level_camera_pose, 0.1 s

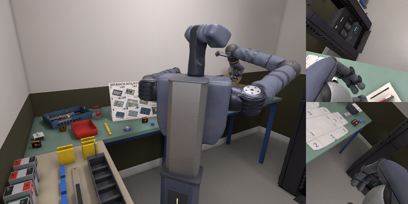R 538 220 1173, -1 100 0, 76 0 65, 29, tips 15 25 124, 24 69 125, 7 69 125, -10 40 66, -21 39 60. L 280 397 1376, -1 100 -1, -97 -1 23, 8, tips 15 -35 125, 23 -58 125, 6 -58 125, -10 -40 66, -21 -39 59. Base. Camera 547, 0 31 95, 100 -1 0
R635555543499600500576500565029t500500500i500500500m500500500r500500500l500500500 L570599594499600499403499523008t500500500i500500500m500500500r500500500l500500500 B500500500

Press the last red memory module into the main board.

R634555543i501500499 L570610594500600500403500524008t499500500
